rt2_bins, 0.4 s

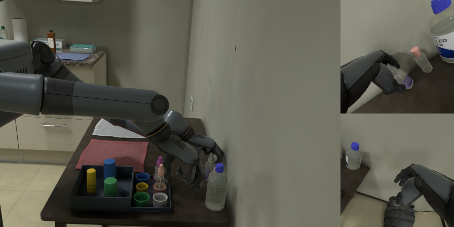R 700 -150 966, 0 0 -100, 100 0 0, 44, tips 17 16 124, 26 77 125, 6 77 124, -13 41 66. L 762 234 818, 26 5 -97, -95 -18 -26, 50, tips 16 -13 124, 27 -80 125, 6 -80 125, -13 -41 67. Base. Camera 771 -869 1420, -14 93 -35, 98 18 6

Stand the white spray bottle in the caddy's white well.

0 128 128 128 128 128 128 138 128 128 128 128 128 128 128 128 128 128 128 128 128 129 125 128 128 128 121 128 128 128 128 128 128 128 128 128 128 128 128 128 128 128
